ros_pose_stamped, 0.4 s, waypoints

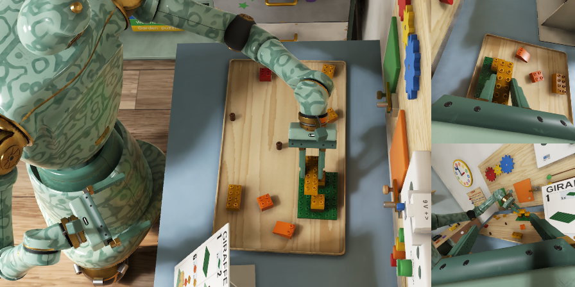R 443 -179 978, 48 88 -7, 86 -48 -17, 110. L 703 146 803, 28 -56 -78, -90 -44 -1, 30. Base. Camera 1046 -554 2356, -33 37 -87, 84 53 -10
right_pose: {position: {x: 0.4427, y: -0.1785, z: 0.9782}, orientation: {x: -0.658, y: -0.320, z: -0.555, w: 0.396}}
right_gripper: {position: 0.1100}
left_pose: {position: {x: 0.7027, y: 0.1460, z: 0.8028}, orientation: {x: 0.800, y: -0.501, z: 0.284, w: 0.170}}
left_gripper: {position: 0.0305}
base: {forward: 0.0000, left: 0.0000, turn_left: 0.000}

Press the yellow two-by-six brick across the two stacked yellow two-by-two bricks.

right_pose: {position: {x: 0.4425, y: -0.1785, z: 0.9784}, orientation: {x: -0.658, y: -0.320, z: -0.555, w: 0.396}}
left_pose: {position: {x: 0.7038, y: 0.1443, z: 0.8008}, orientation: {x: 0.799, y: -0.501, z: 0.284, w: 0.171}}
left_gripper: {position: 0.0012}
base: {forward: -0.0002, left: -0.0005, turn_left: 0.000}
